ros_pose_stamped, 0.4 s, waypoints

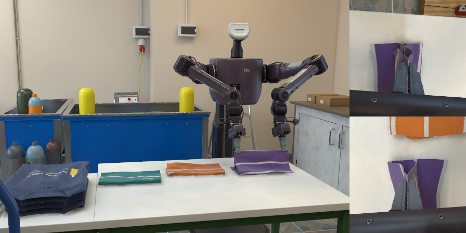R 495 -127 897, 39 0 -92, -92 1 -39, 2. L 500 110 897, 39 -1 -92, 92 -2 39, 2. Base. Camera 2186 -712 1349, -97 16 -16, 16 99 0
right_pose: {position: {x: 0.4947, y: -0.1270, z: 0.8969}, orientation: {x: -0.688, y: 0.698, z: -0.141, w: 0.140}}
right_gripper: {position: 0.0024}
left_pose: {position: {x: 0.5000, y: 0.1101, z: 0.8971}, orientation: {x: 0.699, y: 0.686, z: 0.139, w: 0.144}}
left_gripper: {position: 0.0023}
base: {forward: 0.0000, left: 0.0000, turn_left: 0.000}

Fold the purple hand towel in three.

right_pose: {position: {x: 0.4741, y: -0.1287, z: 0.8719}, orientation: {x: -0.681, y: 0.689, z: -0.176, w: 0.176}}
right_gripper: {position: 0.0000}
left_pose: {position: {x: 0.4795, y: 0.1083, z: 0.8721}, orientation: {x: 0.691, y: 0.680, z: 0.175, w: 0.175}}
left_gripper: {position: 0.0000}
base: {forward: -0.0002, left: 0.0002, turn_left: 0.000}
